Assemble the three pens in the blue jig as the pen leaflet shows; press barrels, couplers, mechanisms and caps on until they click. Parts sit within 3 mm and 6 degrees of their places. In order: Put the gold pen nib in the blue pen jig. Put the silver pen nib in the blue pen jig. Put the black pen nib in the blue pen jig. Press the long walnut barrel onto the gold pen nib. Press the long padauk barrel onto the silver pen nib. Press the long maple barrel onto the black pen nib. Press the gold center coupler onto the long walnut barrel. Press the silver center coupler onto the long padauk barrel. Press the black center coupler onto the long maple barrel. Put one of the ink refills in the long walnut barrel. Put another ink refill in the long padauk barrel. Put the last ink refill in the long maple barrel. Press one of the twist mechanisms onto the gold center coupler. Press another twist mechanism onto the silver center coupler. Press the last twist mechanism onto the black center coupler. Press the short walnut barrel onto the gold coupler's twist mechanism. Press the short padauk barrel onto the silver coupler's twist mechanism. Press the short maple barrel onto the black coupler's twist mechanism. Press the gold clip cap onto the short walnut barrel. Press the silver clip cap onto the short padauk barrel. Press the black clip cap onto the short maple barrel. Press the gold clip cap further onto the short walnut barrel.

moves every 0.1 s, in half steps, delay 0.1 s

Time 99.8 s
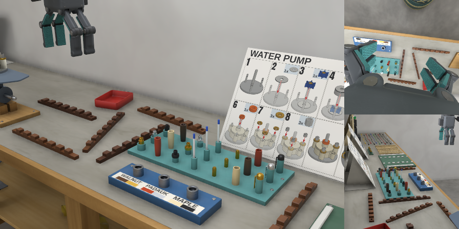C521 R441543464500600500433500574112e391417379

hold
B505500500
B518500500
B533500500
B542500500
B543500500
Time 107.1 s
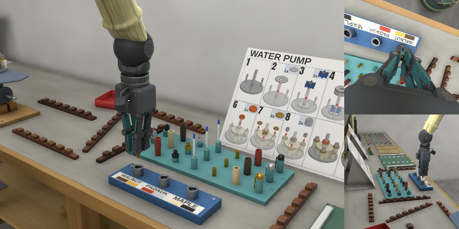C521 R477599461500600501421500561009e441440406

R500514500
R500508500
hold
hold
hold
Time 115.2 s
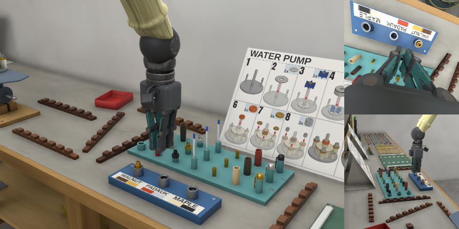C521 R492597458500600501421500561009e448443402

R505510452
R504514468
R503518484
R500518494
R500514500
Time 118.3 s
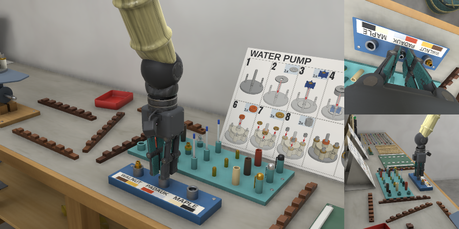C521 R493607448501600501421500562017e453447400

R500478536
R502484562
R501490582
R500496600
R501498608
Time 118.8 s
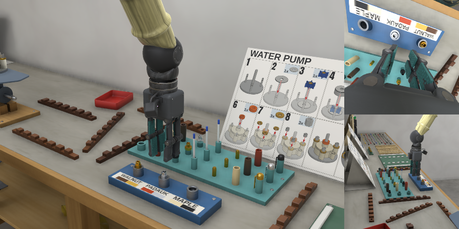C521 R493602463501600501421500562031e450447404

R501498612500500500500
R501498610e495542554
R501498612e497546554
R503500610e493548557
R503500610
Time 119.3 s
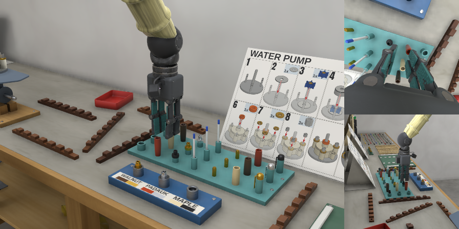C521 R493601494500600500421500562031e448458420

R500502606
R500502594
R501506578
R502512558
R500518540
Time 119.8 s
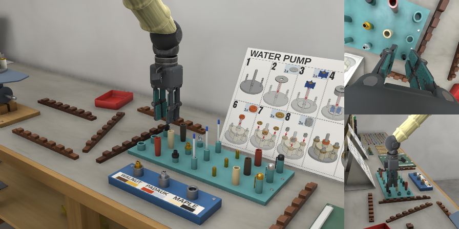C521 R494602519500600500421500561031e445472435

R501518520
R500518506
R500514500
R500508498
hold
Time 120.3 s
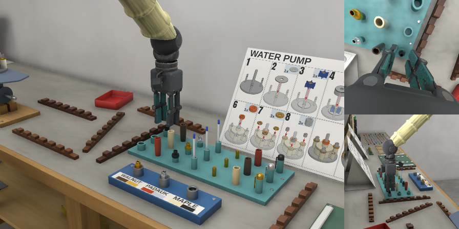C521 R494607523500600500421500562031e445478439

hold
R498500500
hold
hold
R500500500
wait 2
R500508500
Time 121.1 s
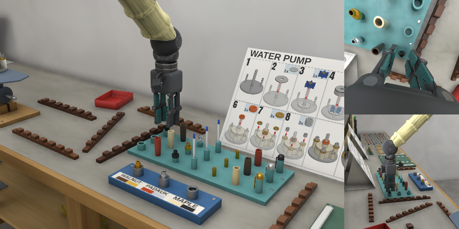C521 R494607523500600501421500562031e445478439

R500516500
R500520500
R500518500
R498512498
hold
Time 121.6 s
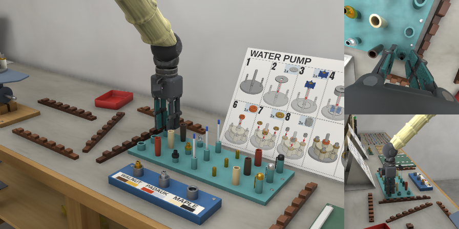C521 R494611523500600500421500562031e446480440

R500502500
R500500500500500500468
R500500500
hold
hold
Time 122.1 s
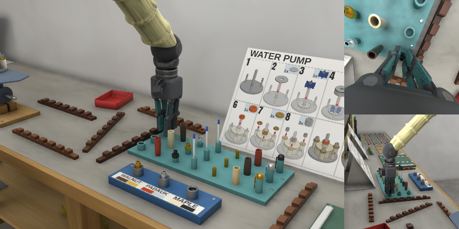C521 R494612523500600501421500562010e446481440

hold
R500494500
R500484500
R498470500
R498460498
R502452494
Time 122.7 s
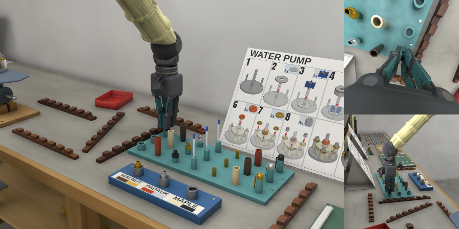C521 R494609523500600501421500562009e445479439

R503448484
R508448461
R510454437
R513466415
R516480401
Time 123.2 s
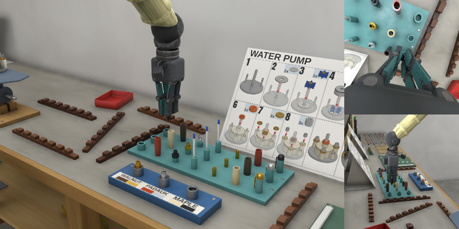C521 R495596514501600501421500562009e445467431

R518490397
R518496397
R518496395
R518496395
R516494397
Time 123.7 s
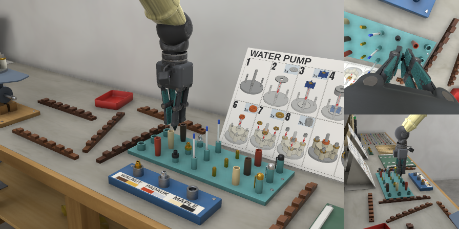C521 R500593487501600501421500562009e449453415

R516496395
R516496395e520472429
R518496397e520476429
R518500399
R516504403
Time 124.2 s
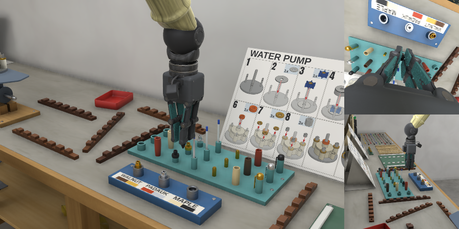C521 R505592458501600501421500562009e453445396

R513512415
R512520429
R507530451
R503534476
R501532490
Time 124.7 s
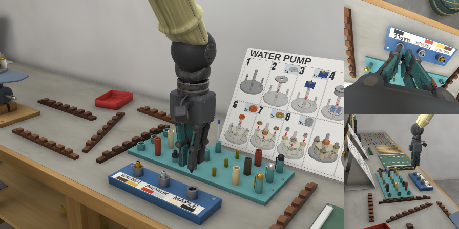C521 R508596437500600501421500562009e458443384

R500522498
R498512500
R498506500
hold
R500502502
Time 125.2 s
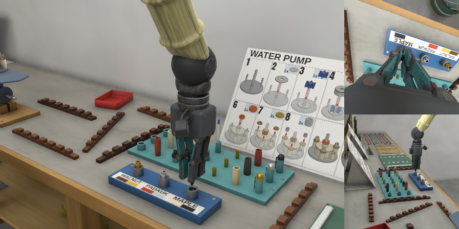C521 R508602436501600500421500562009e460446386

hold
hold
hold
hold
R500504498
R500510498
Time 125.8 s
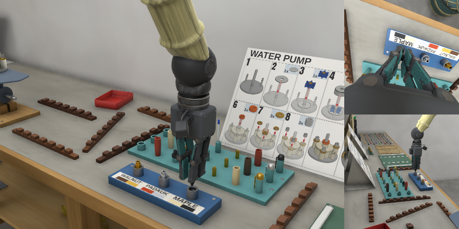C521 R508602436501600500421500562009e460447386

R500516498
R500520500
R500522500
R498522502
R498516500
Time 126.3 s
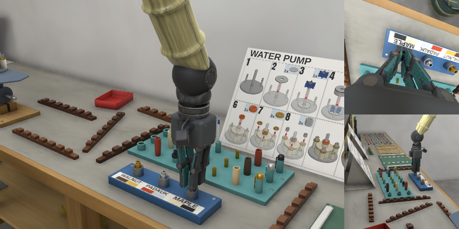C521 R509607436500600500421500562009e462449387

R498508500
hold
R498500500
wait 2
R500500500500500502510
R498500500500500502508
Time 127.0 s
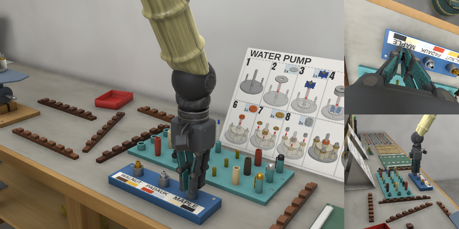C521 R509609436501600500421500562009e463451389

hold
R500500500
R500498500
R500494500
R500486500
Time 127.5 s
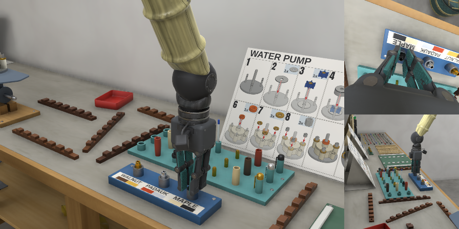C521 R508609436500600500421500562017e463451388

R500474500
R498462504500500500514
R499454510
R500450528
R499448554
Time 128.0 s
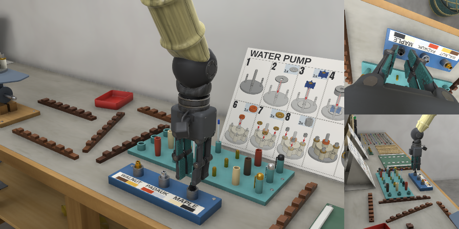C521 R508602437500600501421500562032e460446385

R497458578
R496472598
R497484608
R495490611
R495492613
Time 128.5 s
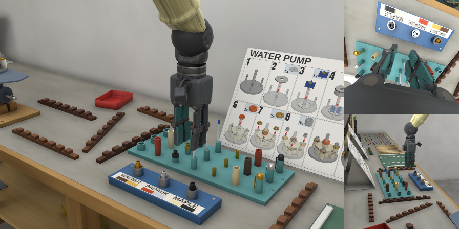C521 R508592458500600500421500562031e455446396

R495494613
R495494613
R497494610
R497498608e494544558
R494504607e494550560
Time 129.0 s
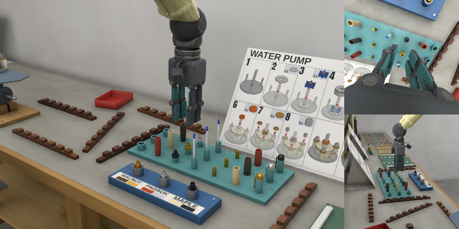C521 R507590489499600500421500562031e451456414

R496516596e496556558
R497530578e497558552
R497542554e502552540
R500546528e506540526
R501540510e507526514
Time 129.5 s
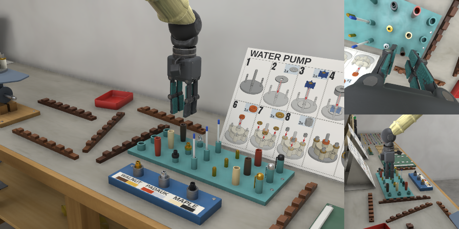C521 R506596512499600500421500562031e451471429

R500528502e504516506
R498518500e504510502
R500510498
R500504498
hold
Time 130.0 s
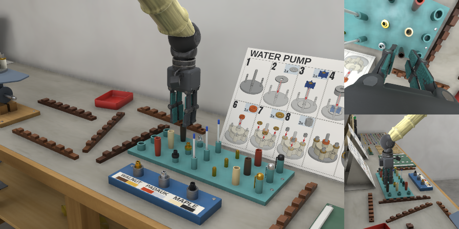C521 R506603513500600500421499562031e452476431

hold
R500500500
hold
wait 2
R500510500
R500522500
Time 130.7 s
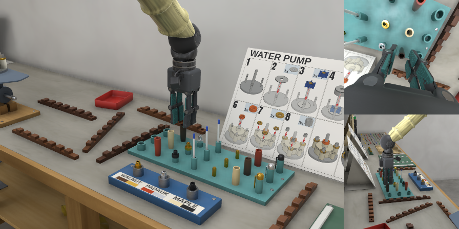C521 R506603513500600501421499562031e452476431

R498532500
R498538500
R500534500500500498500
R500526500
R498516500
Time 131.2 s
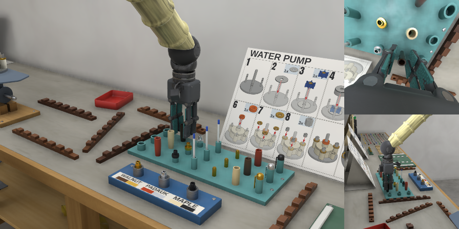C521 R506612513500600500421500562031e453481433

R498510500
hold
hold
R500498500500500500468
hold
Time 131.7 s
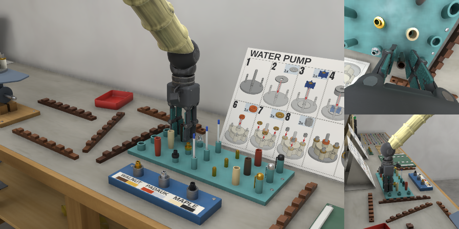C521 R506614513500600500421500562031e453482434

hold
hold
hold
R500494500
R500490500
